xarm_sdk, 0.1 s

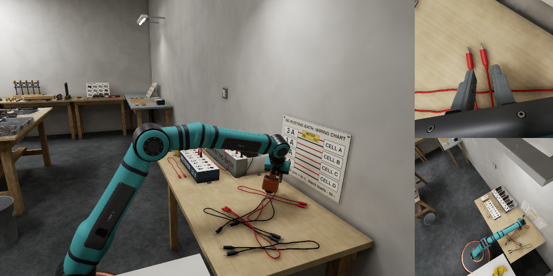R 975 -117 75, 36 24 -90, 56 -83 0, 24. Camera 77 -890 619, 51 81 -28, 85 -53 1
arm.set_servo_cartesian([975.2, -116.5, 75.3, 179.9, -25.5, 34.0])
arm.set_gripper_position(182)

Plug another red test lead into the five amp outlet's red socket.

arm.set_servo_cartesian([981.7, -112.6, 59.6, 180.2, -26.1, 33.9])
